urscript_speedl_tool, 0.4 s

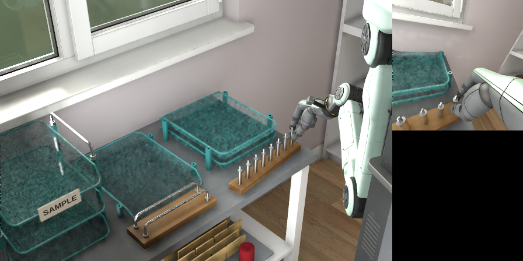R 293 967 1411, -43 90 -4, -9 0 100, 1, tips 19 42 149, 21 69 150, 8 54 76, -13 51 68. Base. Camera 1032, -1 56 83, 100 3 0

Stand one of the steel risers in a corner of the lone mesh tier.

speedl(in_tool([0.107, 0.009, -0.108, -0.02, 0.00, 0.03]), a=5)
rq_move(255)
set_thumb([0.000, 0.000, 0.000])
set_index([0.000, 0.000, 0.000])
set_middle([0.000, 0.002, -0.001])
set_ring([0.000, 0.000, 0.000])
set_base([0.000, 0.000, 0.000])
